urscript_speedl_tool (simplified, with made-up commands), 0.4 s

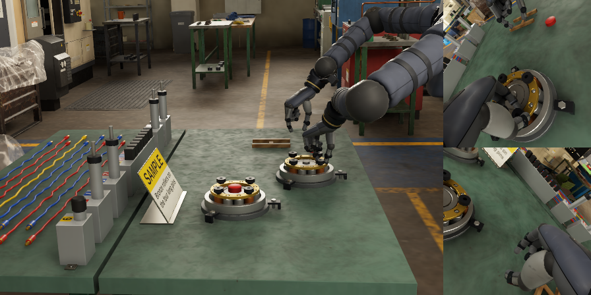R 242 477 1941, 0 100 0, -97 0 -25, 19, tips 15 23 125, 15 70 126, 6 43 74, -10 40 66, -22 39 59. L 280 514 1690, 0 100 -1, 56 -1 -83, 2, tips 24 -36 122, 16 -62 124, 6 -44 68, -10 -40 60, -21 -40 54. Base. Camera 1435, -1 27 96, 100 3 0

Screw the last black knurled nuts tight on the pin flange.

right: speedl(in_tool([0.000, 0.000, 0.000, 0.00, 0.00, 0.00]), a=5)
right: rq_move(206)
right: set_thumb([0.000, 0.000, 0.000])
right: set_index([0.000, 0.000, 0.000])
right: set_middle([0.000, 0.000, 0.000])
right: set_ring([0.000, 0.000, 0.000])
right: set_little([0.000, 0.000, 0.000])
left: speedl(in_tool([-0.001, 0.001, 0.000, 0.00, 0.00, 0.32]), a=5)
left: rq_move(255)
left: set_thumb([0.003, -0.003, 0.002])
left: set_index([0.002, 0.004, 0.000])
left: set_middle([0.000, 0.000, -0.007])
left: set_ring([0.000, -0.002, -0.006])
left: set_little([-0.001, -0.002, -0.004])
set_base([0.001, 0.000, -0.002])
